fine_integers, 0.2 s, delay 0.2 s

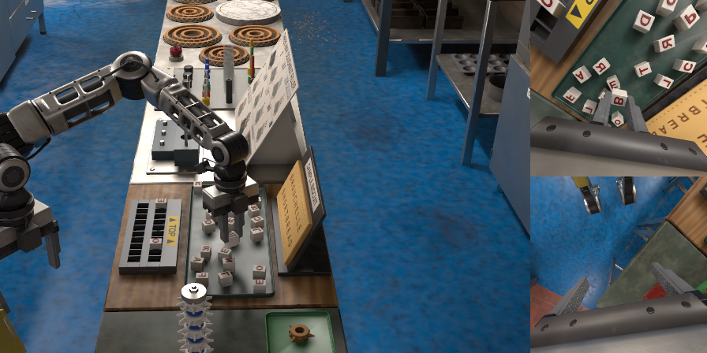R 404 -3 230, 0 0 -100, 0 100 0, 110. L 438 480 75, 1 1 -100, 31 95 1, 25. Base. Camera 1329 -547 1020, -53 68 -51, 78 62 2
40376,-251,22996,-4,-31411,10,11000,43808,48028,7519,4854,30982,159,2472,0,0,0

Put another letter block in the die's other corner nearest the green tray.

40360,-245,23006,-2,-31419,12,11000,36240,39889,7341,10375,29625,76,0,-29,0,3
